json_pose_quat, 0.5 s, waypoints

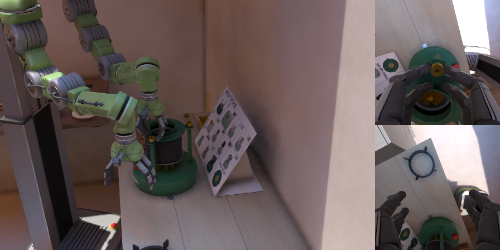R 551 -481 248, 0 0 -100, -100 -5 0, 119, tips 19 -67 146, 18 68 147, -18 67 147, -18 -68 147. L 523 -191 245, 0 0 -100, -100 -5 0, 22, tips 18 18 147, 18 -20 147, -18 -16 146, -18 16 146. Base. Camera 1011 -1473 1034, -23 84 -48, 97 25 -2
{"right": {"position": [0.551, -0.481, 0.248], "rotation": [0.001, -0.724, 0.690, -0.001], "gripper": 0.119, "thumb": [0.019, -0.067, 0.146], "index": [0.018, 0.068, 0.147], "middle": [-0.018, 0.067, 0.147], "ring": [-0.018, -0.068, 0.147]}, "left": {"position": [0.523, -0.191, 0.245], "rotation": [0.001, -0.723, 0.691, 0.000], "gripper": 0.022, "thumb": [0.018, 0.018, 0.147], "index": [0.018, -0.020, 0.147], "middle": [-0.018, -0.016, 0.146], "ring": [-0.018, 0.016, 0.146]}, "base": [0.000, 0.000, 0.000]}

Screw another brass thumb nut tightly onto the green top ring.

{"right": {"rotation": [0.001, -0.726, 0.687, -0.002], "thumb": [0.019, -0.068, 0.146], "ring": [-0.018, -0.067, 0.147]}, "left": {"position": [0.528, -0.192, 0.245], "rotation": [-0.001, -0.611, 0.791, 0.001], "gripper": 0.003, "thumb": [0.018, 0.002, 0.140], "index": [0.018, 0.004, 0.136], "middle": [-0.018, 0.004, 0.137], "ring": [-0.018, -0.004, 0.137]}}
